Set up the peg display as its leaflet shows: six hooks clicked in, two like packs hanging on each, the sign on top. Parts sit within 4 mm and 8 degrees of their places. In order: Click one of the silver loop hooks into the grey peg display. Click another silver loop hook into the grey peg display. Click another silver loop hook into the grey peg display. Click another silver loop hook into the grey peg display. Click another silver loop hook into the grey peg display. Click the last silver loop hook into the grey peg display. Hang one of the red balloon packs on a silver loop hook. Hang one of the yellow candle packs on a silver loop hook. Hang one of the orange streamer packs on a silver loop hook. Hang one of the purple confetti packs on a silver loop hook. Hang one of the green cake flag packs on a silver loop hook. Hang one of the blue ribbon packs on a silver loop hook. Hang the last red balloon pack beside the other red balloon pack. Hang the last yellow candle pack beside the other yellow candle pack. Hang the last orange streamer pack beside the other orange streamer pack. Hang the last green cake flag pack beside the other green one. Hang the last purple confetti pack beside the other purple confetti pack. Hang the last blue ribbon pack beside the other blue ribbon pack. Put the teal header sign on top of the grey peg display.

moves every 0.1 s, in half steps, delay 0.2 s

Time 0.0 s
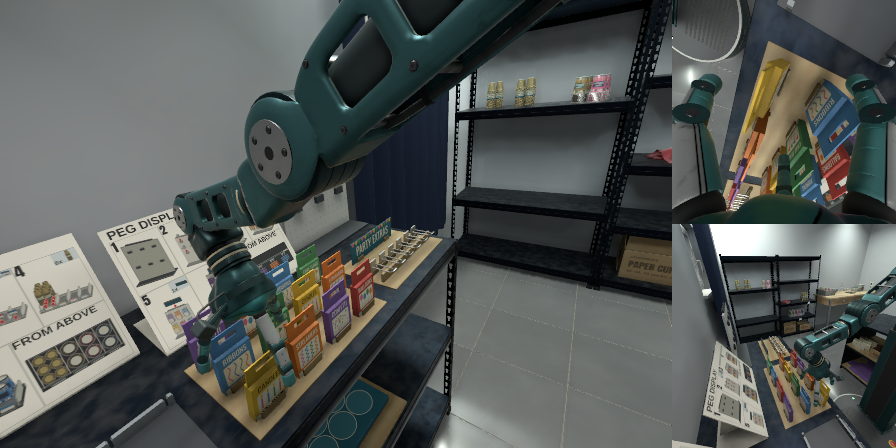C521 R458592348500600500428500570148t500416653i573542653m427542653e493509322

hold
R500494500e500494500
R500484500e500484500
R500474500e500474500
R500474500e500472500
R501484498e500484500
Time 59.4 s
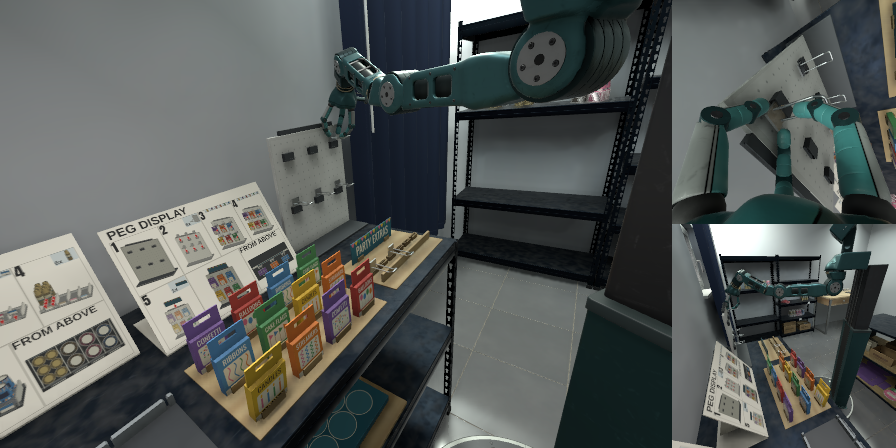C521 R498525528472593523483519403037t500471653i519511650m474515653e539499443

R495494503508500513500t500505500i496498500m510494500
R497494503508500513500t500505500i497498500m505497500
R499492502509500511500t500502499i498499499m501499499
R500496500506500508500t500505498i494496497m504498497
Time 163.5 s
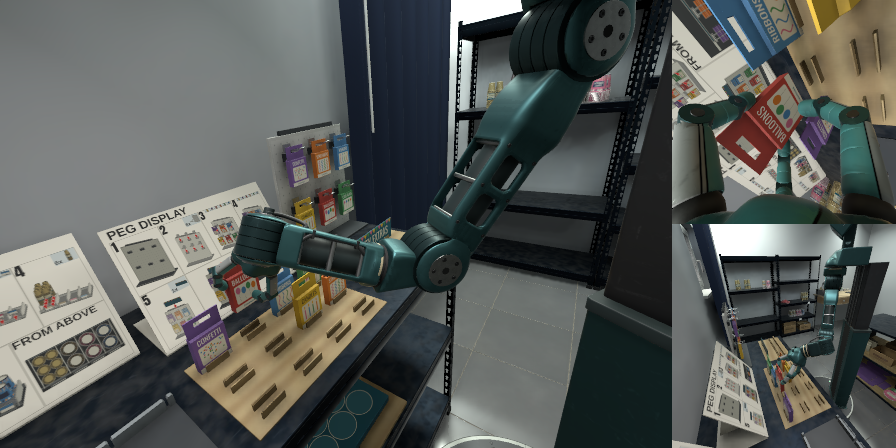C521 R446579385451579538479531407064t500454652i524514649m460523652e531561358

R548472583
R555492594
R557496597
R555500594
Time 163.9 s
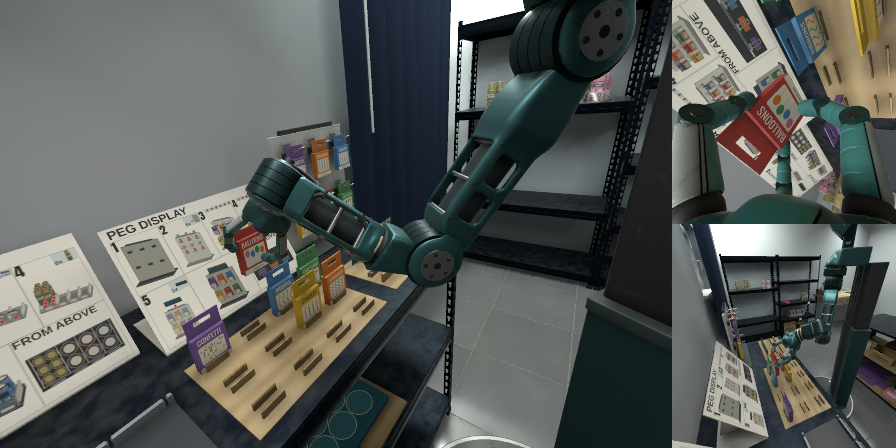C521 R454566399451579537479531407064t500454652i524514649m460523652e534564366

R556500592
R555500594
R555500594
R555500594
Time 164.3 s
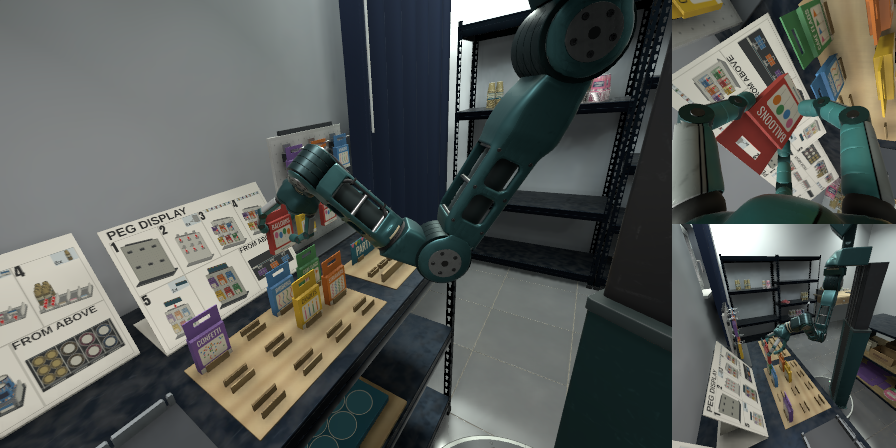C521 R465566417451579537479531407064t500454652i524514649m460523652e540567372

R555500594
R555500594
R555498594
R555498594
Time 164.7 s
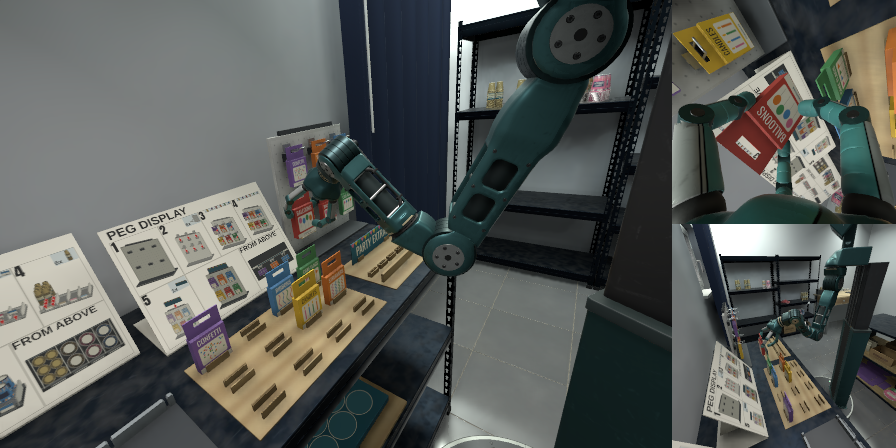C521 R478566440451579537479531407064t500454652i524514649m460523652e548569382

R555500594
R555500594
R555500594
R555500594
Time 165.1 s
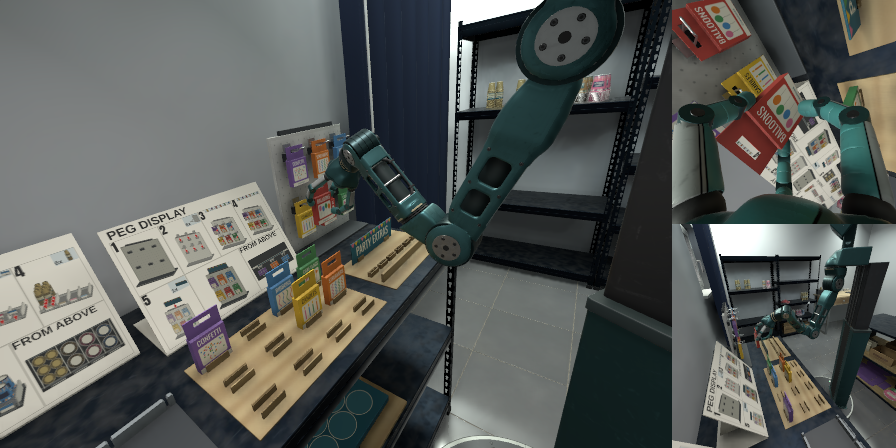C521 R488566457451579537479531407064t500454652i524514649m460523652e552569389

R553504593
R539518586
R521538578
R497556560
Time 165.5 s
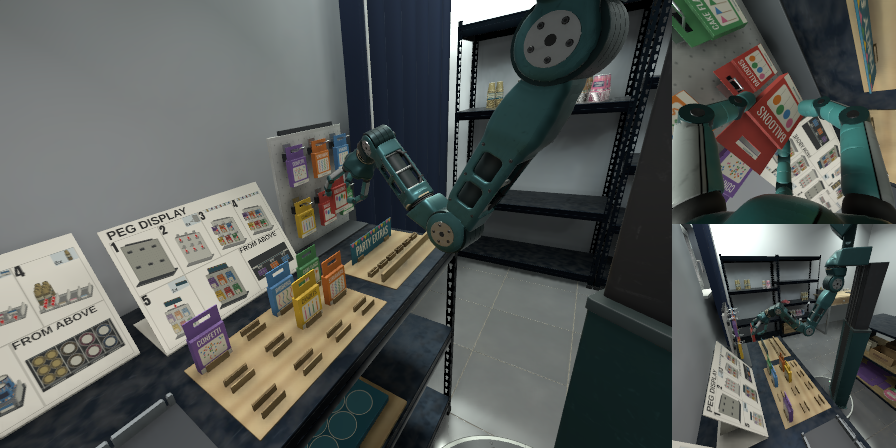C521 R500566477451579537479531407064t500454652i524514649m460523652e555567398

R479566539502502501500
R474560523
R477544513
R485524506
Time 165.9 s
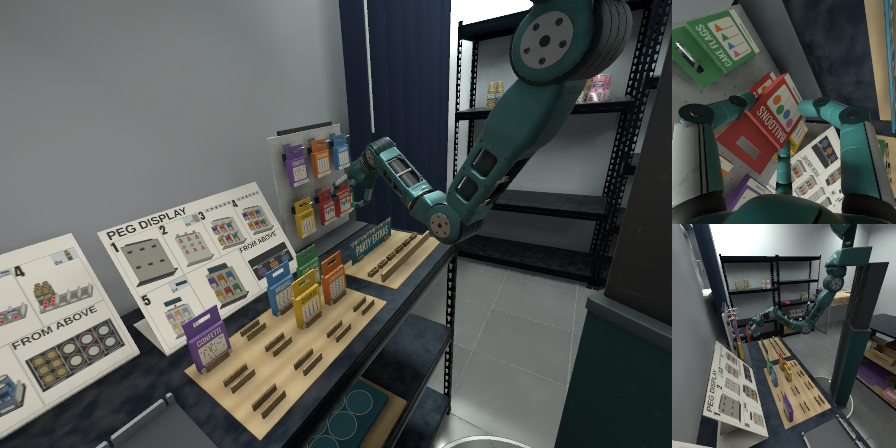C521 R501577491452579537479531407064t500454652i524514649m460523652e557565402

hold
R501502498
hold
R500500500
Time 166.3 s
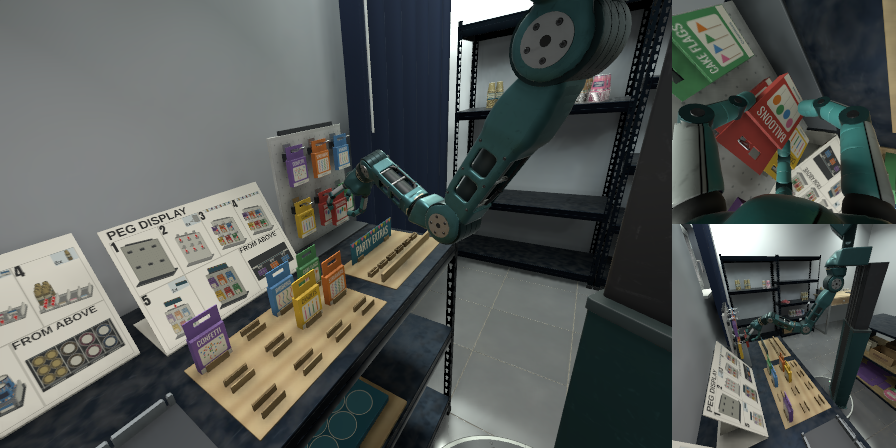C521 R498583493452579538478531408064t500454652i524514649m460523652e556565402

R489500507
R480500517499498502500
R475504519
R478508516
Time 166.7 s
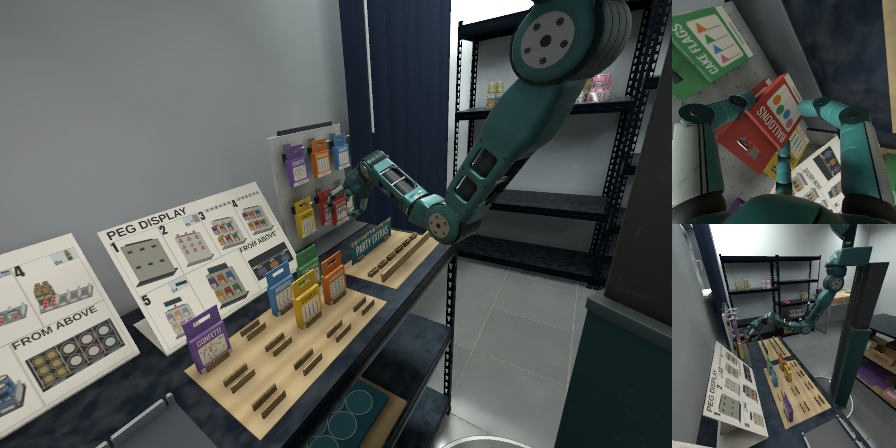C521 R497583493452579538478531408064t500454652i524514649m460523652e555565403

R480508515
R483506513
R489504509
hold
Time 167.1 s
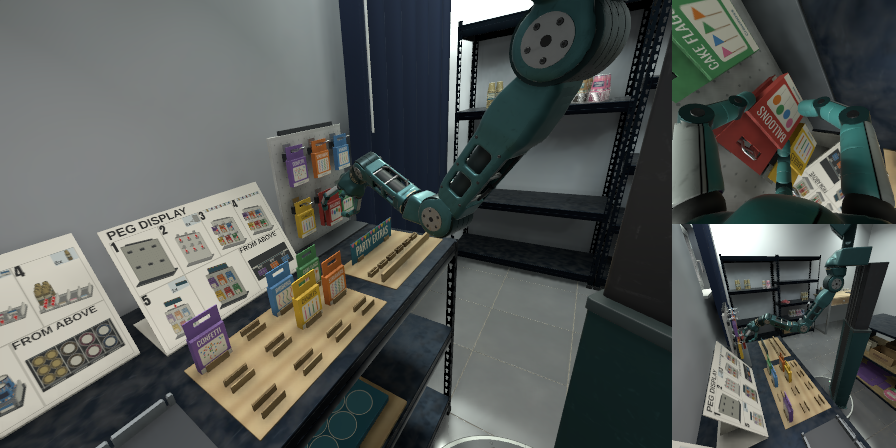C521 R492584497451579537479531407064t500454652i524514649m460523652e553562406

hold
hold
Rt500507499m509495499
R500502500t500501500m501499500
Rt500499500i501500500m499500500
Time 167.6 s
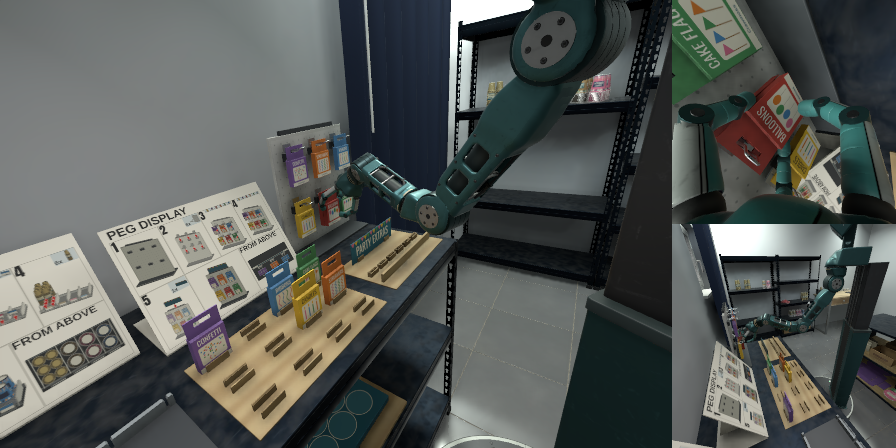C521 R491585498451578537479531407064t500454652i524514649m460523652e552561407

Rt500499500i502501500m499500500
Rt500498500i503502500m499501500
Rt500498500i503502500m499501500
Rt500493500i511507502m494503500
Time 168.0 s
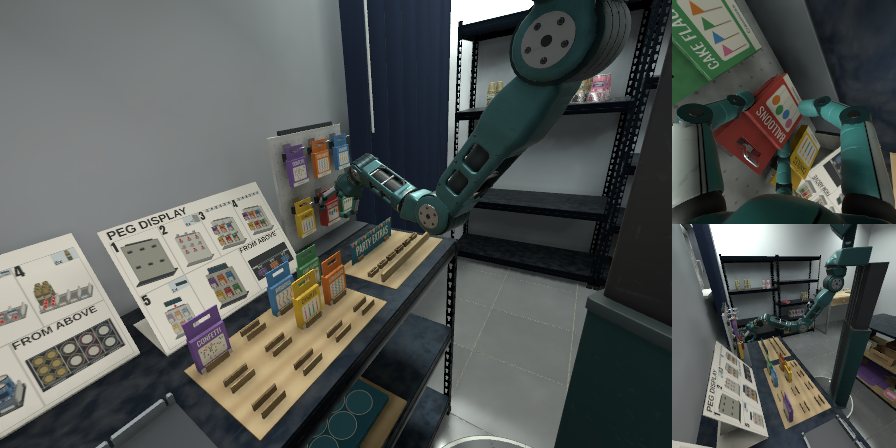C521 R491585498451578537479531407069t500451652i525515649m457525652e552561407

Rt500493500i517510503
Rt500496500i515509503m497502500
Rt500501500i510506501m501500500
R511494491t500503500m502499500
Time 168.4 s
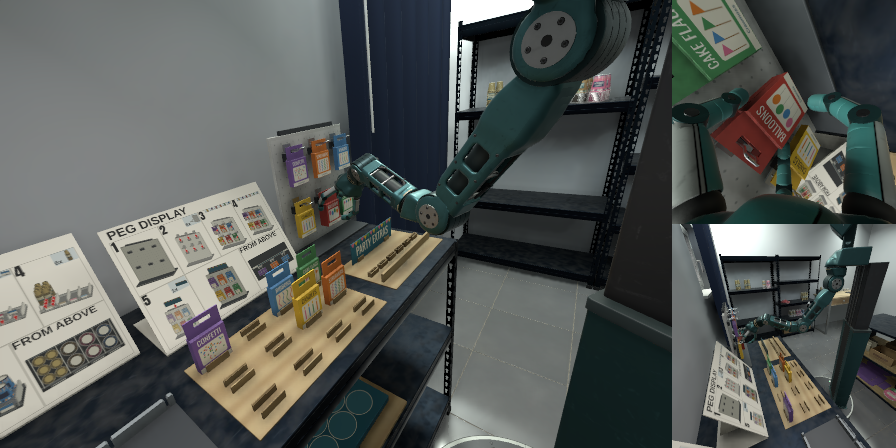C521 R491585498451578537479531407086t500445652i538522652m453527653e552561407

R526486479
R540466469i501501500
R547446461
R539442439
